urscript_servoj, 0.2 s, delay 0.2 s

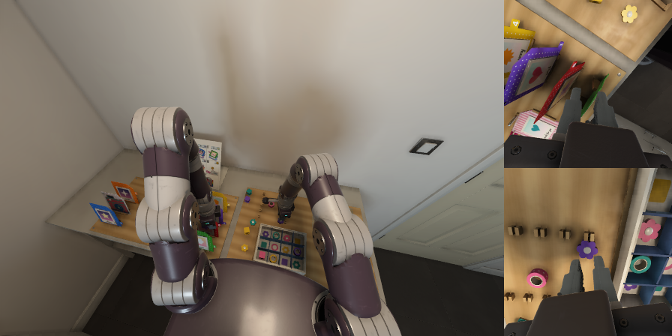R joints -21 60 4 99 -1 16 97, 440 -43 899, 1 0 -100, -97 -26 0, 17. L joints 14 28 4 147 5 0 -88, 284 246 1020, 1 0 -100, -93 -36 -1, 20. Torso joints 835. Base. Camera 20 18 1709, 65 14 -74, 21 -98 0
servoj([-0.3688, 1.0492, 0.0783, 1.7321, -0.0119, 0.2762, 1.6890]) # right
rq_move(208) # right
servoj([0.2488, 0.4969, 0.0612, 2.5690, 0.0863, 0.0070, -1.5367]) # left
rq_move(201) # left
set_torso([0.835])
set_base([0.000, 0.000, 0.0000])

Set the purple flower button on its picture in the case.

servoj([-0.3726, 1.1496, 0.0977, 1.6553, -0.0144, 0.2329, 1.6950]) # right
set_base([0.000, 0.000, 0.0003])
